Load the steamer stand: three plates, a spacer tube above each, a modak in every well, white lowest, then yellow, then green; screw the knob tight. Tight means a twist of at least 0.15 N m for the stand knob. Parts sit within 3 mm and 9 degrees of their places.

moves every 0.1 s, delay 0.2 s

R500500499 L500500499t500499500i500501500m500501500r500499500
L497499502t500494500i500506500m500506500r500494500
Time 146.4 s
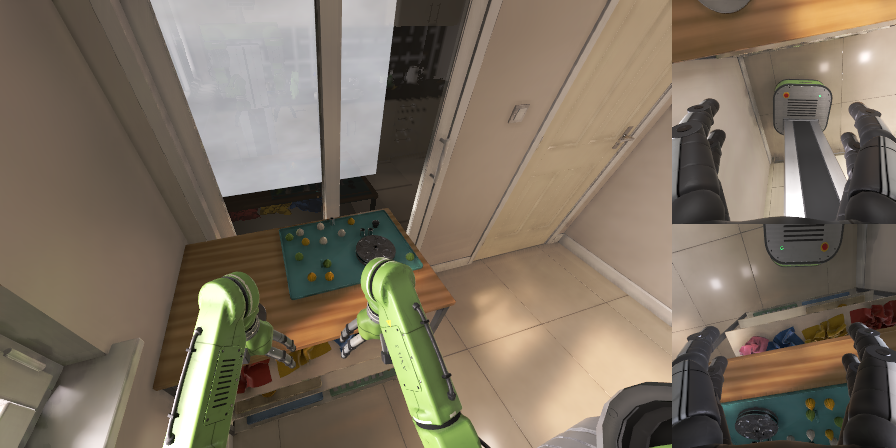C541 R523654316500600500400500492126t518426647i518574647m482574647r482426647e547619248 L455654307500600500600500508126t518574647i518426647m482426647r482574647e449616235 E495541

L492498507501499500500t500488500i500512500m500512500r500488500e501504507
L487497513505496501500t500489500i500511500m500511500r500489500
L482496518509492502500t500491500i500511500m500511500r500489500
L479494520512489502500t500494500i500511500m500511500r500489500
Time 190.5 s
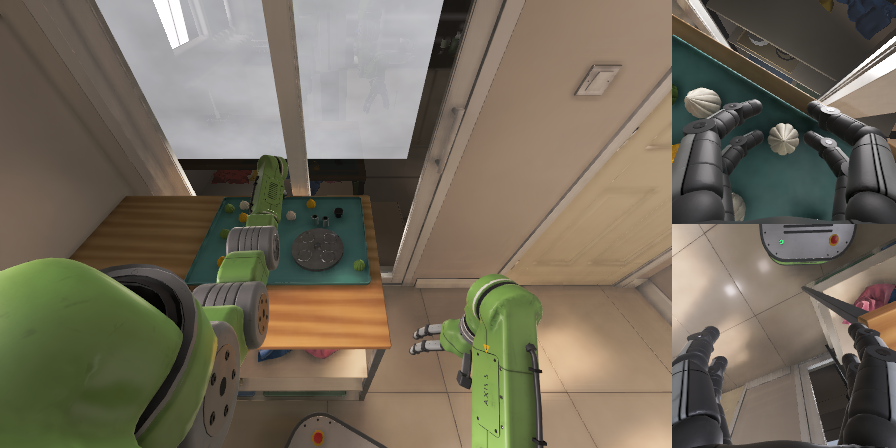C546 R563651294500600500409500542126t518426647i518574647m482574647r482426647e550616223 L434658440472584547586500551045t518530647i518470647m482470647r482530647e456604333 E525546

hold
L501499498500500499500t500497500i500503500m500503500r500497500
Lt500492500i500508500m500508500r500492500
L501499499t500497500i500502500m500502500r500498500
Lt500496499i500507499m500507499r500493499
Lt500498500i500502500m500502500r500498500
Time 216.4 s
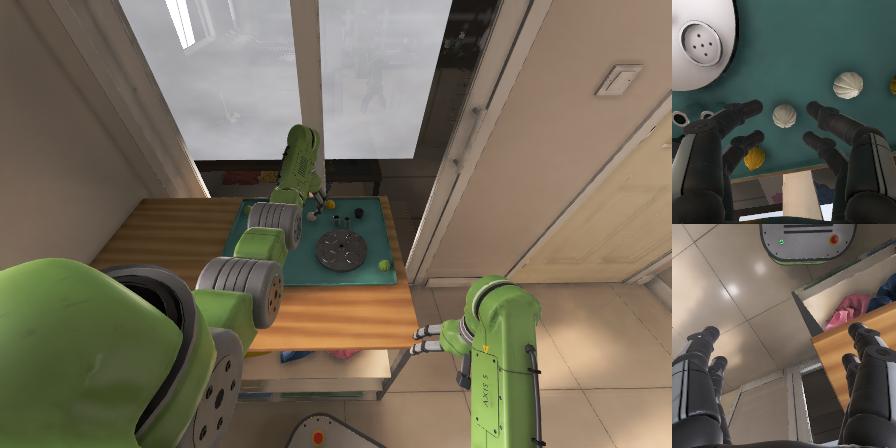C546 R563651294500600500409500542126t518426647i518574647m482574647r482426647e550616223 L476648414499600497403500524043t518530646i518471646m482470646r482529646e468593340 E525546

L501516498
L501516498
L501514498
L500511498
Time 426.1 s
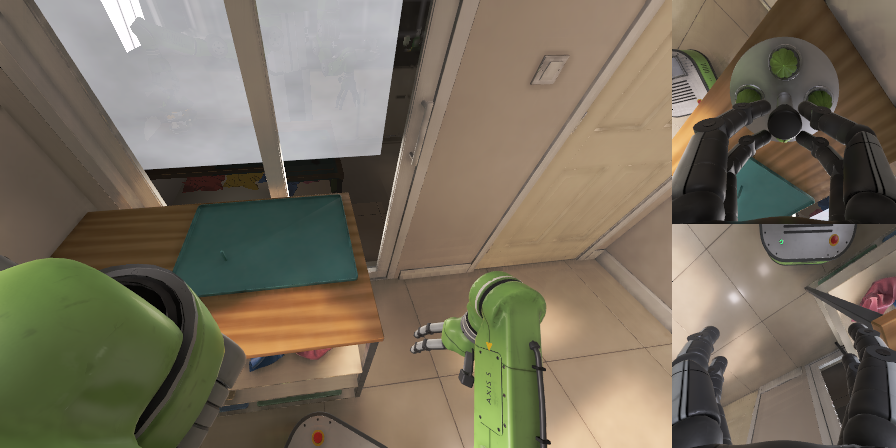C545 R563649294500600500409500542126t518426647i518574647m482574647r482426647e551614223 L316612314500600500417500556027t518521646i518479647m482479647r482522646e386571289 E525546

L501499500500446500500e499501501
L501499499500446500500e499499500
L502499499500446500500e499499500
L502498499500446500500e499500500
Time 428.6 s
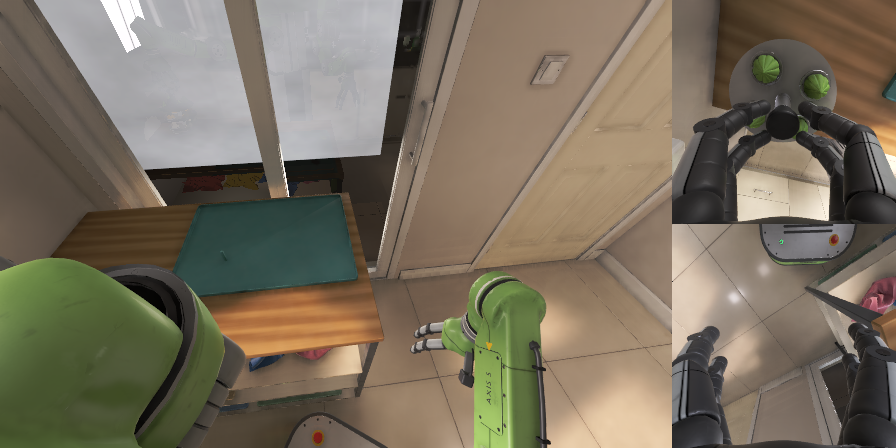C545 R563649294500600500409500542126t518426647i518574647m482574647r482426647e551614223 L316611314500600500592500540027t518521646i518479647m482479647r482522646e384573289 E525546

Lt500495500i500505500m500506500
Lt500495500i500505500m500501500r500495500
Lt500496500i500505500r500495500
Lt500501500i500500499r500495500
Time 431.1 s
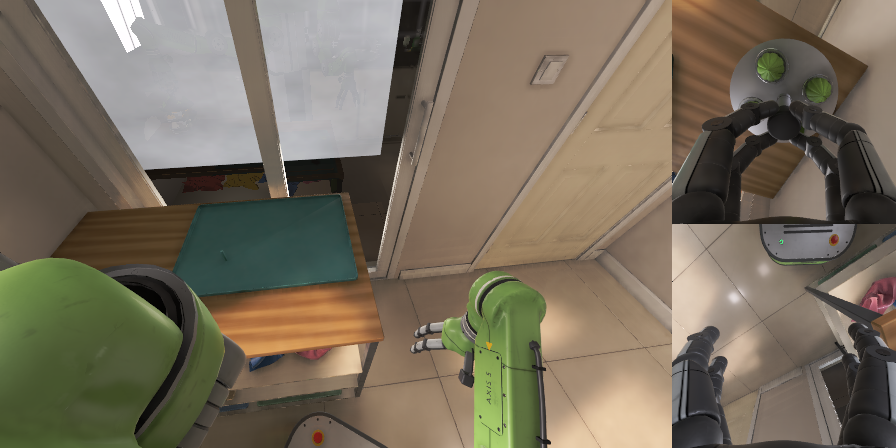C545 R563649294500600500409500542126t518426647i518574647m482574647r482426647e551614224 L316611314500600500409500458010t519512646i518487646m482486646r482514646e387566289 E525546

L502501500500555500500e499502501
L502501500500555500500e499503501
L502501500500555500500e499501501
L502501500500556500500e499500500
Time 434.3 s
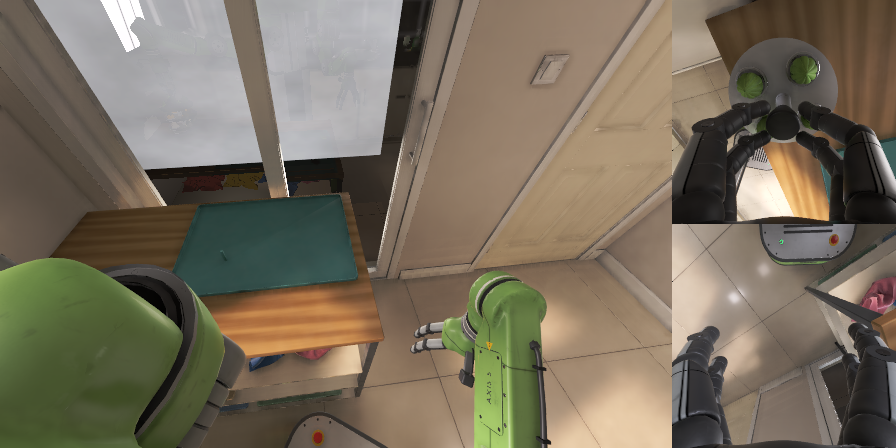C545 R563648294500600500409500542126t518426647i518574647m482574647r482426647e551614223 L316611314500600500507500600027t518521647i518478646m482478646r482522646e386569289 E525546

L502499499500445500500e500499500
L501499499500445500500e499499501
L501498500500445500500e499499501
L501498500500444500500e499499501
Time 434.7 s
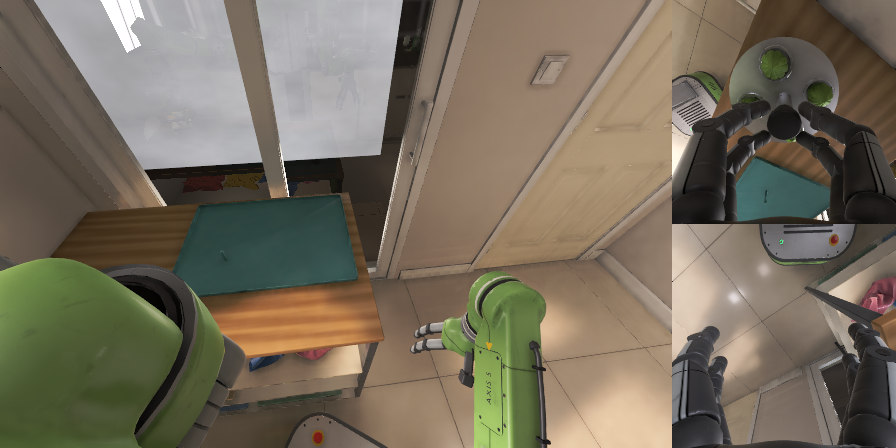C545 R563649294500600500409500542126t518426647i518574647m482574647r482426647e551614223 L316612314500600500431500573027t518521647i518478646m482478646r482522646e386570289 E525546

L501499499500444500500e499499501
L502499499500445500500
L502499499500445500500e498501500
L501499499500445500500e500496500
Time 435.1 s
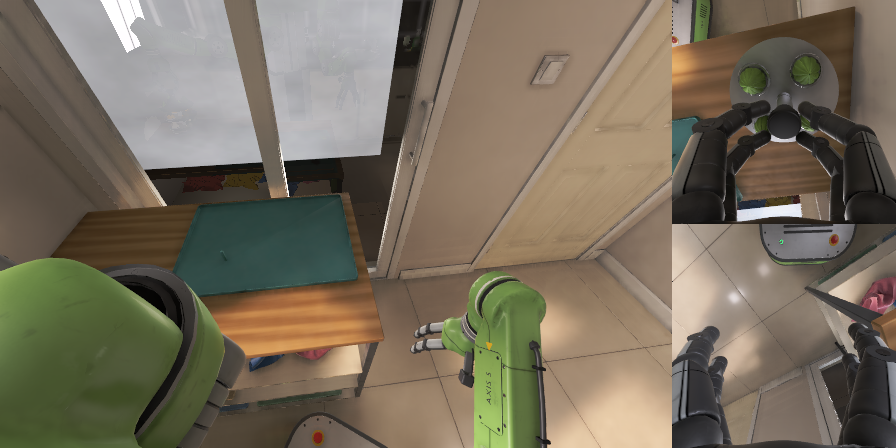C545 R563649294500600500409500542126t518426647i518574647m482574647r482426647e551614223 L316611314500600500400500498027t518521647i518478646m482478646r482522646e386570289 E525546

L501499499500444500500e500497500
L501499499500445500500e499500500
L502499499500445499500e499501500
L501498499500444500500e499500500
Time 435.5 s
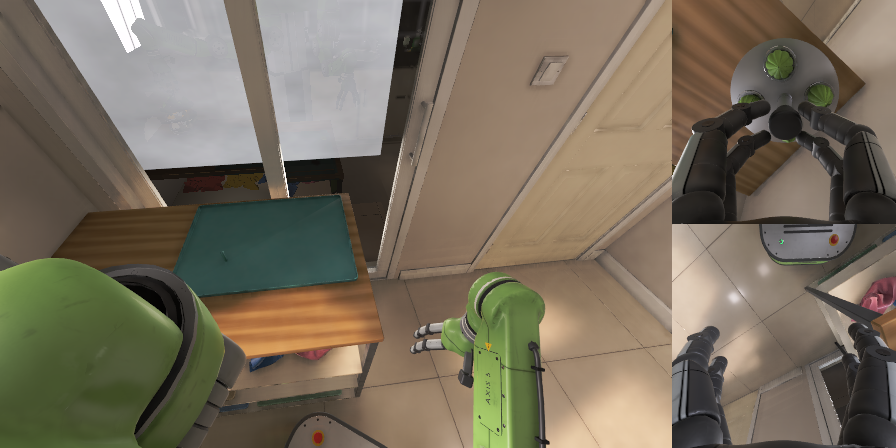C545 R563649294500600500409500542126t518426647i518574647m482574647r482426647e551615223 L316612314500600500434500425027t518521647i518478646m482478646r482522646e386571289 E525546

L501499499500444500500e500499500
L501499499500445500500e500499500
L501499498500445500500e499500500
L501499499500445500500e499501500
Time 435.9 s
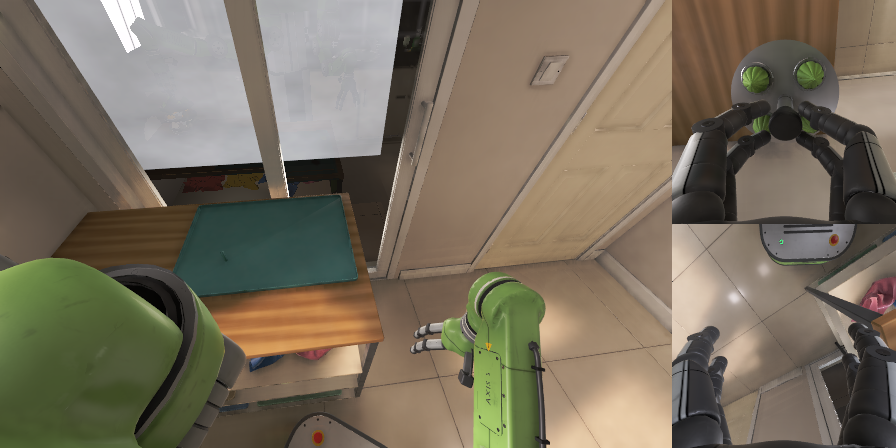C545 R563649294500600500409500542126t518426647i518574647m482574647r482426647e551615223 L316612314500600500511500401027t518521647i518478646m482478646r482522646e386571289 E525546

L502499499500444500500e500500500
L502499499500444500500e500499500
L501499499500445500500e500500500
L501498499500445500500e499502500
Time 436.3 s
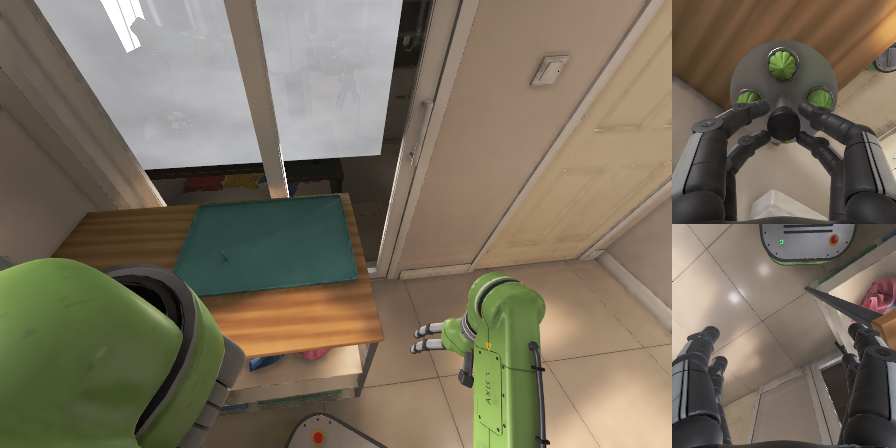C545 R563649294500600500409500542126t518426647i518574647m482574647r482426647e551615223 L316612314500600500580500441027t518521647i518478646m482478646r482522646e386571289 E525546

L501498499500445500500
L501499499500447500500
L501499499500465500500
hold
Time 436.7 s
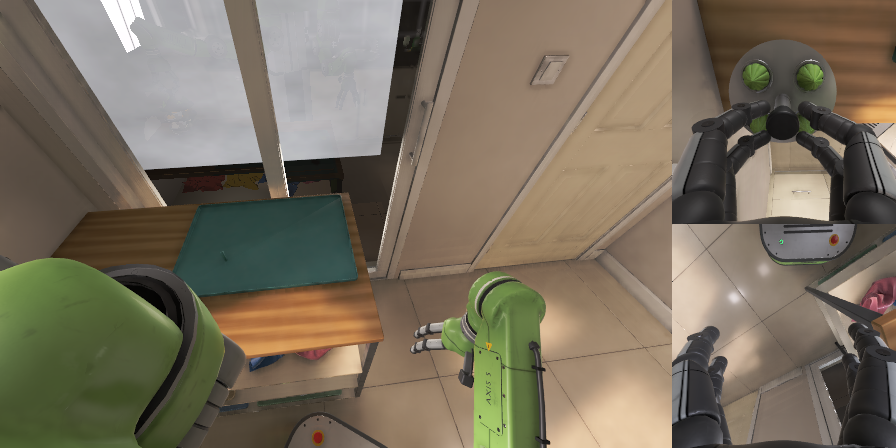C545 R563649294500600500409500542126t518426647i518574647m482574647r482426647e551614223 L316611314501600500598499518027t518521647i518478646m482478646r482522646e385571289 E525546

L502499499500498501500
hold
hold
Lt500498500i500501500m500502500r500499500
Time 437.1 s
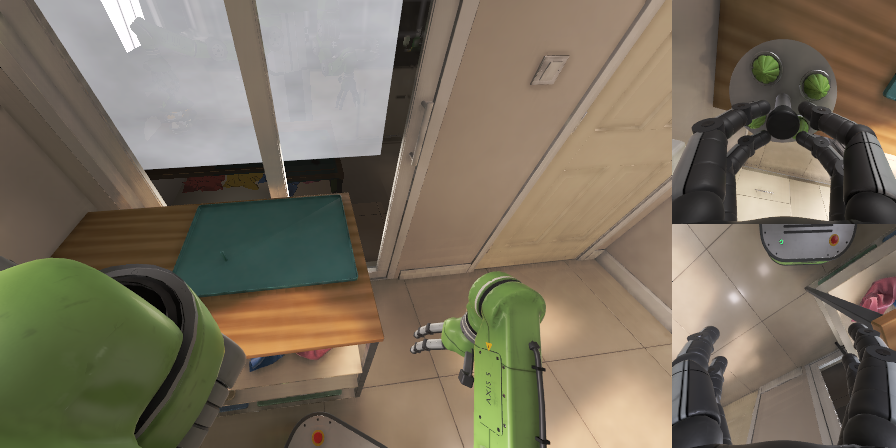C545 R563649294500600500409500542126t518426647i518574647m482574647r482426647e551614223 L316611314500600500592500539027t518521647i518478646m482478646r482522646e385573289 E525546

Lt500495500i500504500m500504500r500496500
Lm500504500
Lt500495500i500504500m500504500r500496500
Lt500495500i500504500m500504500r500496500
Lt500495500i500504500m500502500
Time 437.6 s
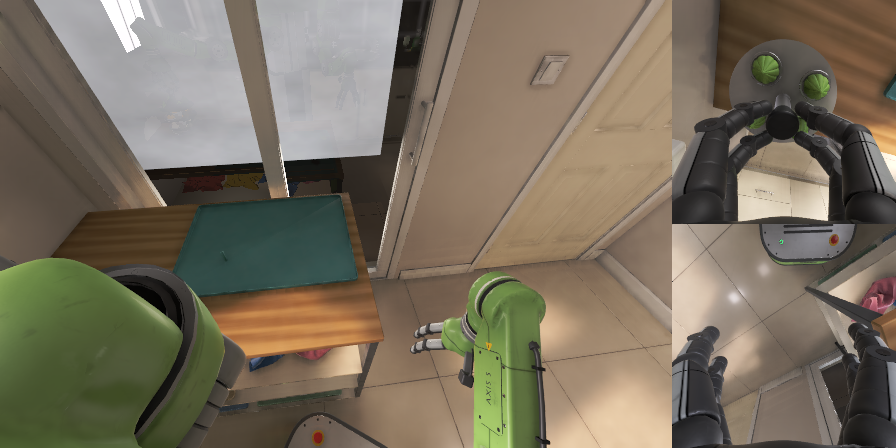C545 R563649294500600500409500542126t518426647i518574647m482574647r482426647e551614223 L316611314500600500592500539020t518517647i518481646m482481646r482519646e385574289 E525546

Lt501500500i500501500m500499500r500496500
Lt500501500i500499500r500496501
L501499499500502500500t500498499i500501499m500502499r500501500
L501500499500521500500t500494498i500507498m500508498r500495498
L501501499500542500500t500491497i500512496m500512496r500490496
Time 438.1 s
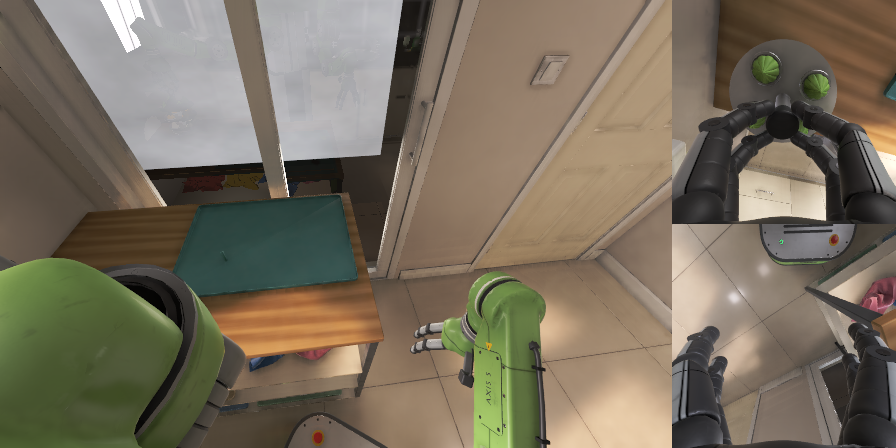C545 R563649294500600500409500542126t518426647i518574647m482574647r482426647e551614223 L316611314500600500592500539016t519515647i518483647m482481647r482515647e385574289 E525546

L501500499500553500500t500492497i500511496m500512496r500489495
L501501499500556500500t500492497i500511496m500512496r500488495
L501501500500556500500t499491496i500512495m500513495r500487494
L501501500500555500500i500512495
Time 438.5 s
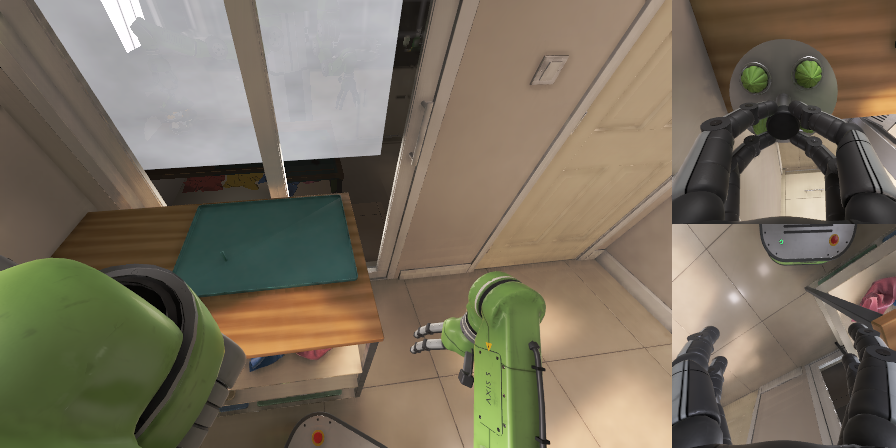C545 R563649294500600500409500542126t518426647i518574647m482574647r482426647e551614223 L316611314500600500599500488010t519511646i518486646m482485646r482514646e385572289 E525546

L501501500500555500500r500487495
L501501500500555500500
L501501500500555500500e500498500
L502501500500556500500e499503501
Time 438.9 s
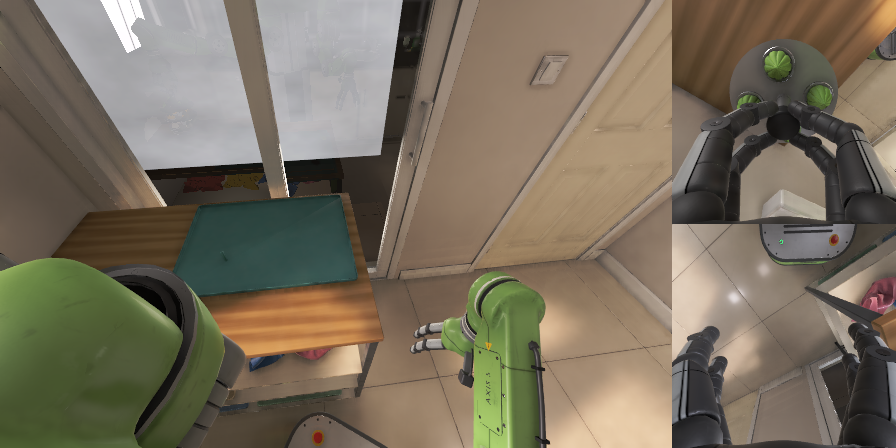C545 R563649294500600500409500542126t518426647i518574647m482574647r482426647e551614224 L316612314500600500558500419009t519511646i518486645m482485646r482513645e386568289 E525546

L502501501500556500500e498504501
L502501501500555500500e499502501
L502501501500555500500e499501501
L502501501500555500500e499500501
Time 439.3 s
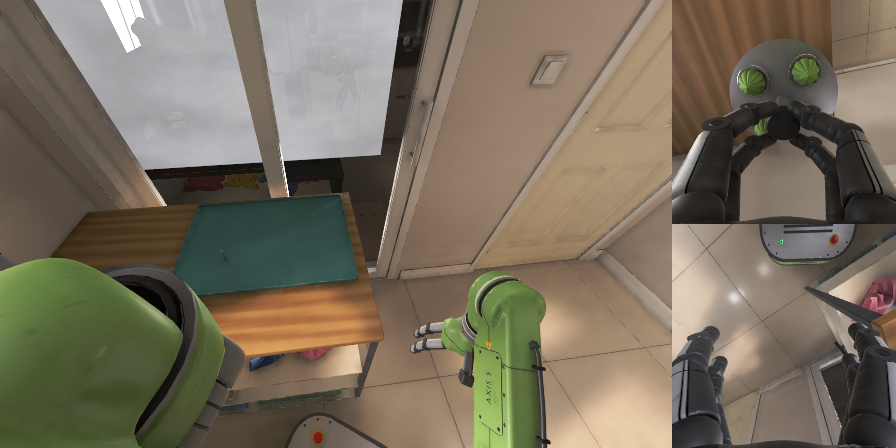C545 R563648294500600500409500542126t518426647i518574647m482574647r482426647e551614224 L316611314500600500479500402009t519511646i518486645m482486646r482513646e386567289 E525546

L502501501500556500500e499501501
L502501501500556500500e499501501
L502501501500556500500e500501501
L503501501500555500500e500501501
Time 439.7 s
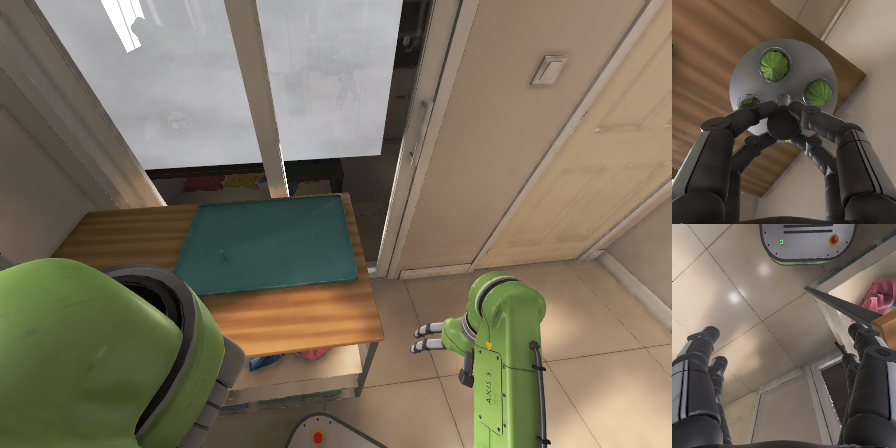C545 R563649294500600500409500542126t518426647i518574647m482574647r482426647e551614224 L316611314500600500414500449009t519511646i518486645m482486646r482514646e386567289 E525546

L503501500500555500500e500502501
L503501500500556500500e499503501
L503501500500556500500e499503501
L503501500500555500500e499501501
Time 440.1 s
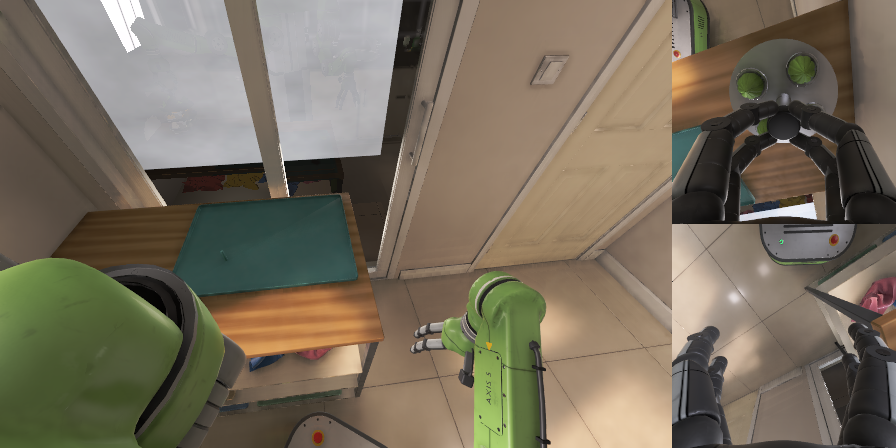C545 R563649294500600500409500542126t518426647i518574647m482574647r482426647e551614224 L316611314500600500404500530009t519511646i518487645m482486646r482514646e387566289 E525546

L503501500500555500500e499501501
L503501500500556500500e499502501
L503501500500556500500e499501501
L503501500500555500500e499500500
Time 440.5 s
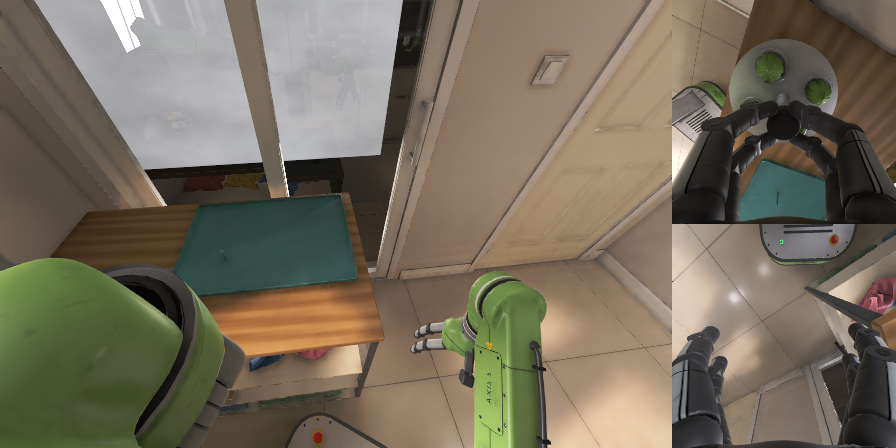C545 R563649294500600500409500542126t518426647i518574647m482574647r482426647e551614223 L316611314500600500457500590009t519511646i518487645m482486646r482513646e387567289 E525546

L502501500500555500500e499500500
L502501499500553499500
L502501499500535499500
L502501499500513500500
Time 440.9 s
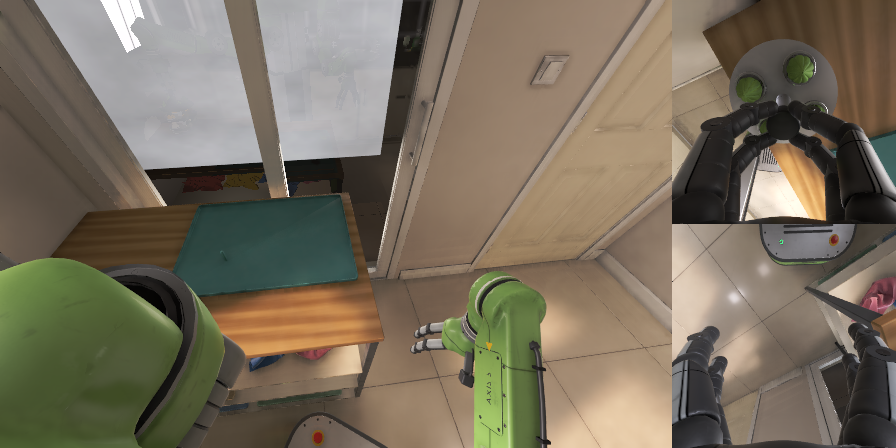C545 R563649294500600500409500542126t518426647i518574647m482574647r482426647e551614223 L316612314500600500538500593009t519511646i518486645m482486646r482513646e387566289 E525546

hold
hold
L501500499500500500500
hold
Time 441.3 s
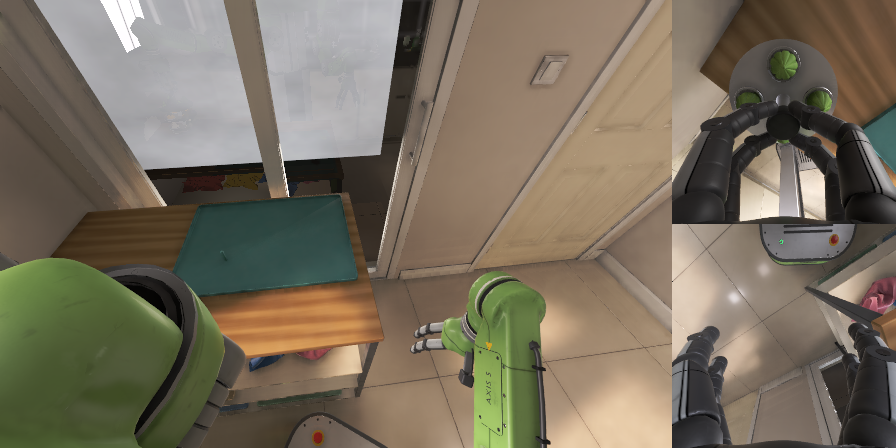C545 R563649294500600500409500542126t518426647i518574647m482574647r482426647e551614223 L316612314500600500565500576009t519511646i518486645m482486646r482513646e387564288 E525546

hold
hold
L501500499500500500500
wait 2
Lt499491496i501511496m501512495r501488495
hold
Lt499495498i501506498m501506498r501494498
Lt500501500i500501500m500501500r500499500
Li500499500m500499500r500501500
Lt500502500i500499500m500499500r500501500
Lt500502500i500498500m500498500r500502500
Lt500503500i500497500m500497500r500503500
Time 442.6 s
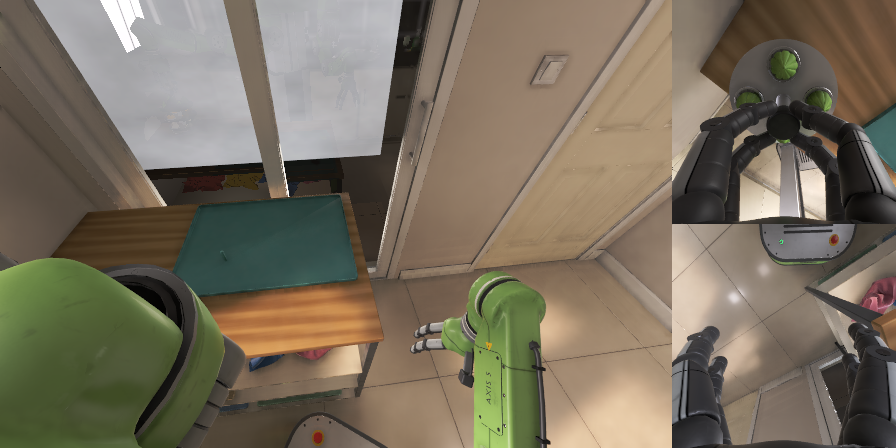C545 R563649294500600500409500542126t518426647i518574647m482574647r482426647e551614223 L316612314500600500565500576012t519513646i518485645m482484646r482515646e387564288 E525546

Lt499508500i500493500m500493500r500507500
Lt499509501i500491501m500492501r500507501
Lt499506501i500494501m500495501r500504501
Lt500501501i500499501m500500501
Lt500499500i500502500m500502500
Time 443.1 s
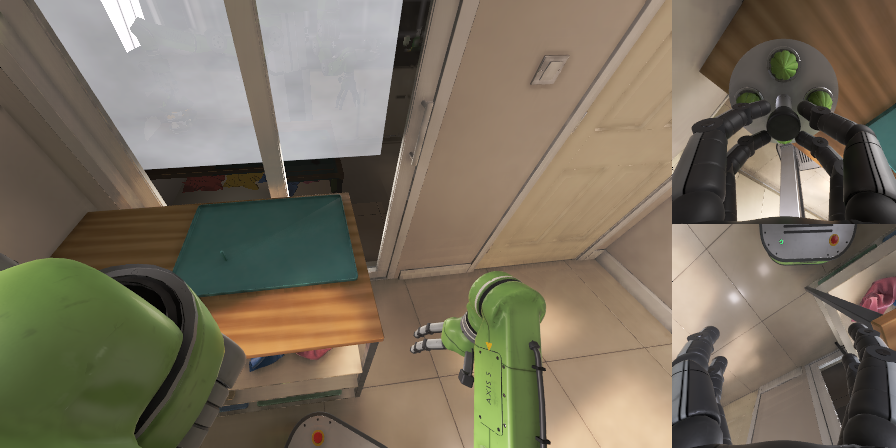C545 R563649294500600500409500542126t518426647i518574647m482574647r482426647e551614223 L316612314500600500565500576028t519522646i518477646m482477646r482521646e387565288 E525546

Li500502500
L501500499500487500500
L502500499500465500500
L502500499500450500500
L502499499500445500500
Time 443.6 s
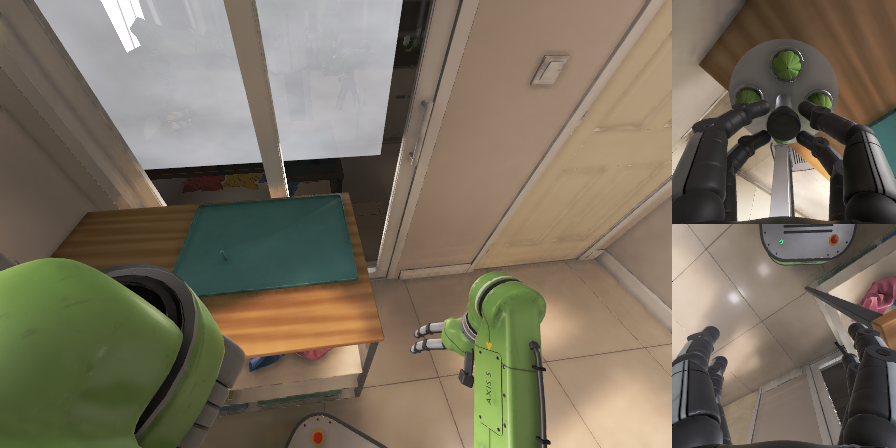C545 R563649294500600500409500542126t518426647i518574647m482574647r482426647e551614223 L316612314500600500554500584027t518521647i518478646m482478647r482522647e387565288 E525546

L502499499500445500500
L501499499500444500500e497506501
L501499499500445500500e499501501
L501498500500445500500e499499500
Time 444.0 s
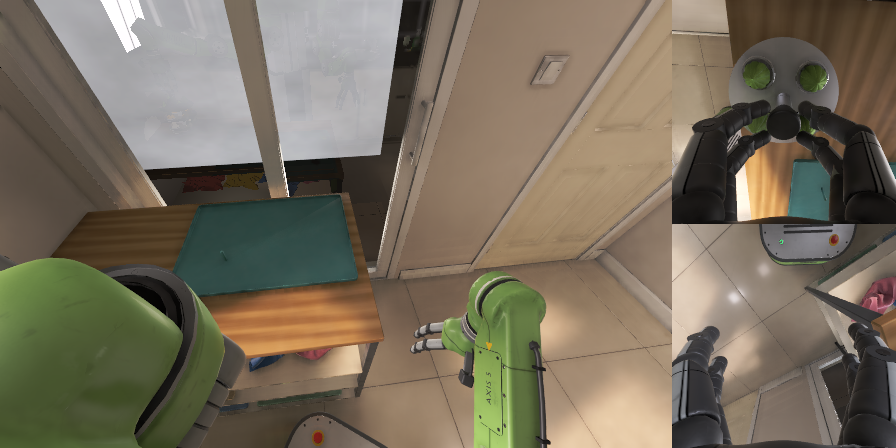C545 R563649294500600500409500542126t518426647i518574647m482574647r482426647e551614223 L316612314500600500475500597027t518521647i518478646m482478647r482522647e386570289 E525546

L502498500500445500500e499500500
L502499499500445500500e499500500
L501499499500445500500e499499500
L501499499500445500500e499499500
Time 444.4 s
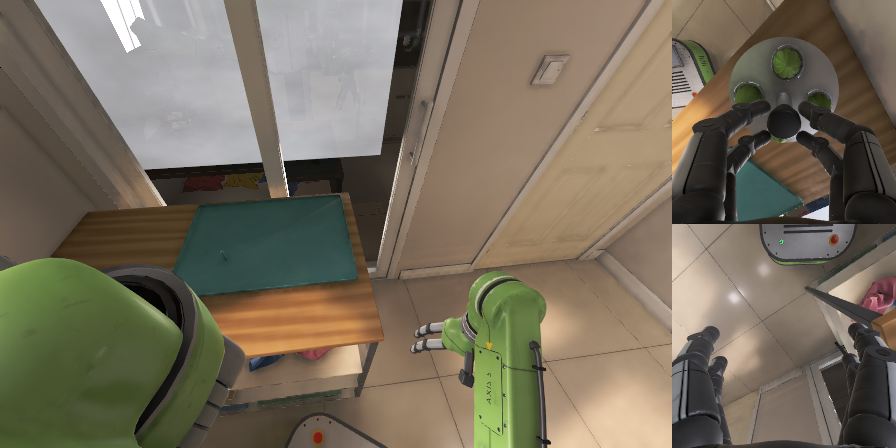C545 R563649294500600500409500542126t518426647i518574647m482574647r482426647e551614223 L316612314500600500412500548027t518521647i518478646m482478647r482522647e386570289 E525546

L501499499500445500500e500499500
L502499499500445500500e499500500
L501498499500444500500e499500500
L501499499500444500500e499500500
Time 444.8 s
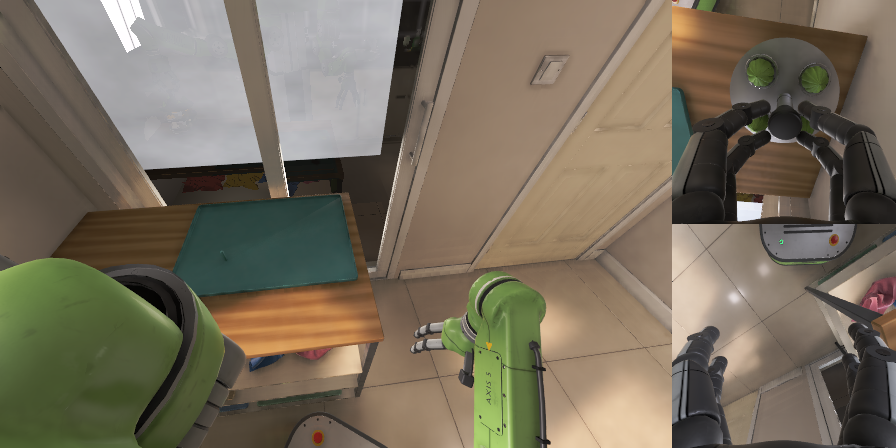C545 R563649294500600500409500542126t518426647i518574647m482574647r482426647e551614223 L316612314500600500405500468027t518521647i518478646m482478647r482522647e386570289 E525546

L501499499500445500500e499499500
L502499499500445500500e499499500
L502499499500445500500e499499500
L501499499500444500500e499500500
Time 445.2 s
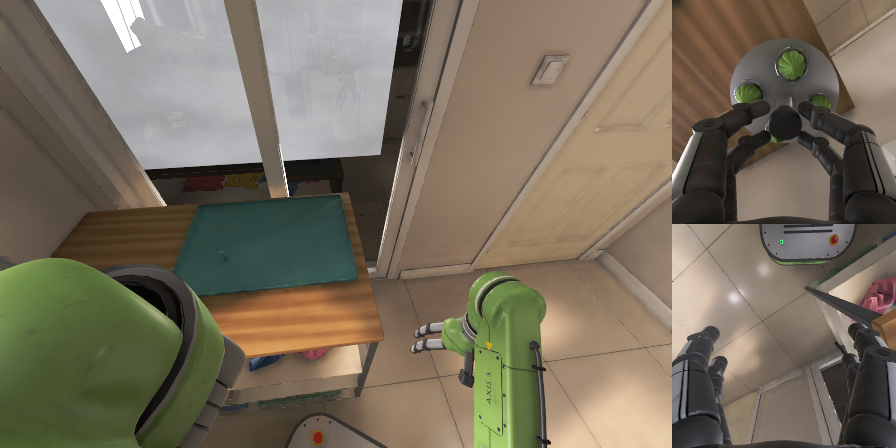C545 R563649294500600500409500542126t518426647i518574647m482574647r482426647e551614223 L316612314500600500460500409027t518521647i518478646m482478647r482522647e386570289 E525546

L501499499500445500500e498500500
L501499499500445500500e499500500
L501499499500445500500e499500500
L501498499501445500500e499501500
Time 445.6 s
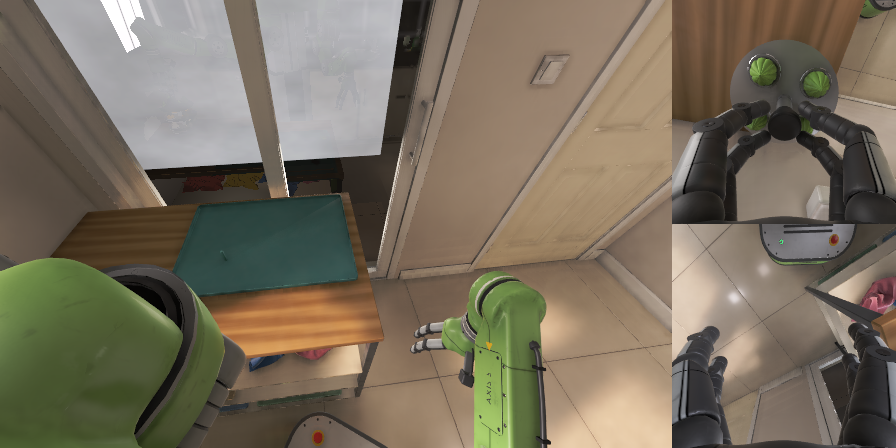C545 R563649294500600500409500542126t518426647i518574647m482574647r482426647e551614223 L316611314500600500540500408027t518521647i518478646m482478647r482522647e386570289 E525546

L502499499500445500500e500500499
L502499499500445500500e500500500
L501499499500445500500
L501499499500445500500
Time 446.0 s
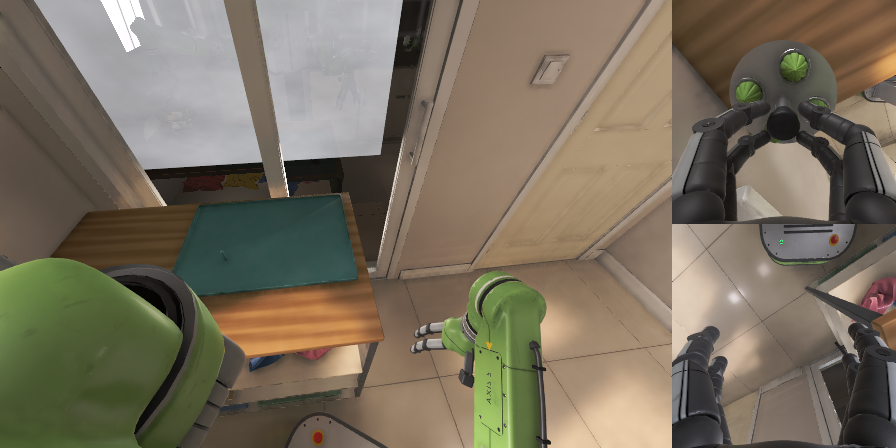C545 R563649294500600500409500542126t518426647i518574647m482574647r482426647e551614223 L316611314501600500595499468027t518521647i518478646m482478647r482522647e385570289 E525546

L501499499500457500500
L501499499500479500500
hold
hold
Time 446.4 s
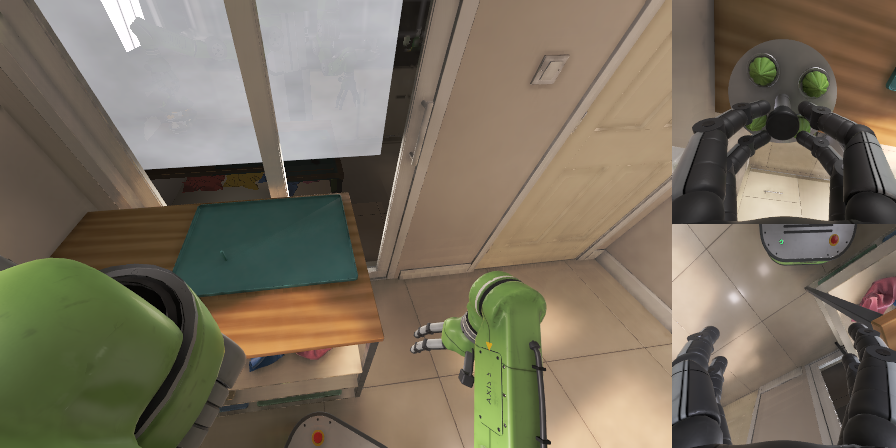C545 R563649294500600500409500542126t518426647i518574647m482574647r482426647e551614223 L316611314501600500594499535027t518521647i518478646m482478647r482522647e385573289 E525546

Lt500497500i500502500m500503500r500497500
Lt500495500i500505500m500505500r500494500
Lt500495500m500505500
Lt500495500i500505500m500505500r500494500
Lt500495500i500505500m500501500r500494500
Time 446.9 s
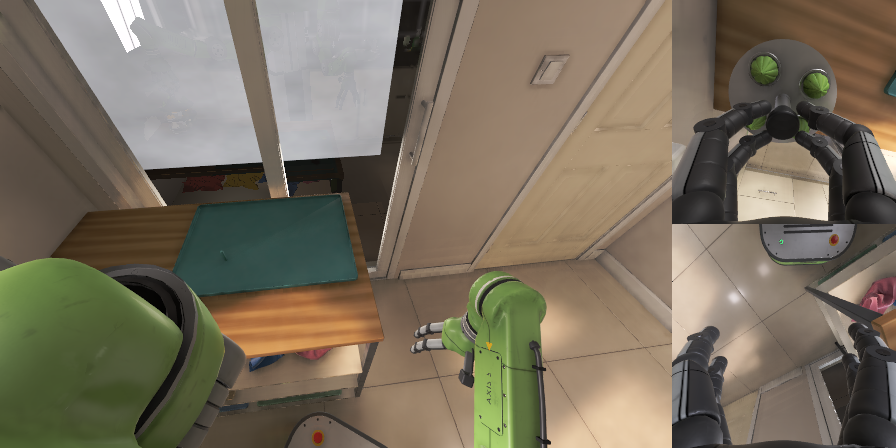C545 R563649294500600500409500542126t518426647i518574647m482574647r482426647e551614223 L316611314501600500593499536022t518519647i518480646m482480647r482520647e384573289 E525546

Lt500495500i500505500r500494500
Lt500498499i500504499m500505498r500495498
Lt500495497i500509496m500512496r500490495
Lt500494497i500511495m500514495r500489495
Lm500512496
